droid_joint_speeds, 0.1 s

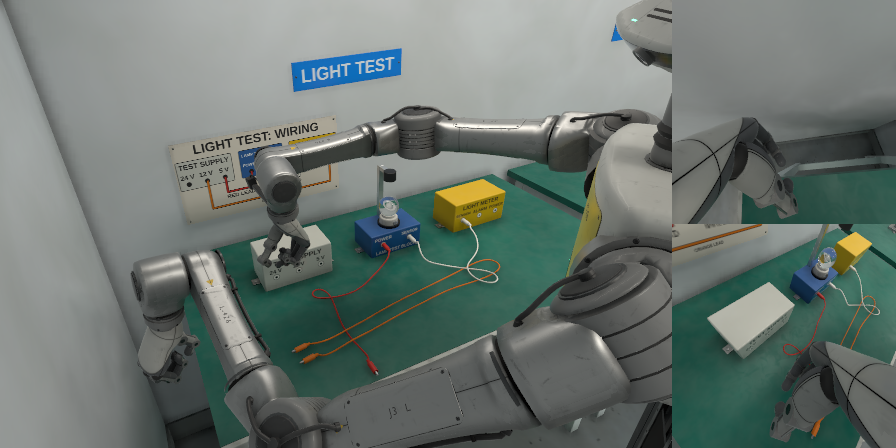R joints 81 26 -73 60 -103 89 -15, 715 -8 169, 33 43 -84, -29 -80 -52, 8, tips 17 34 122, 19 68 124, 7 47 80, -11 43 71. L joints 48 29 -27 76 40 -103 109, 745 257 109, -1 -54 -84, -19 -83 53, 9, tips 17 -33 122, 18 -69 124, 7 -47 80, -11 -43 71. Torso joints 767. Base. Camera 173 632 777, 43 -74 -52, -88 -48 -4

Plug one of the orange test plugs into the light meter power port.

[-0.02, -0.02, -0.14, 0.20, -0.09, 0.00, -0.29, 0.93, 0.000, 0.000, 0.000, 0.000, 0.000, 0.000, 0.000, 0.000, 0.000, 0.000, 0.000, 0.000, 0.00, 0.00, 0.00, 0.00, 0.00, 0.00, 0.00, 0.91, 0.000, 0.000, 0.000, 0.000, 0.000, 0.000, 0.000, 0.000, 0.000, 0.000, 0.000, 0.000, 0.000, 0.000, 0.000, 0.00]
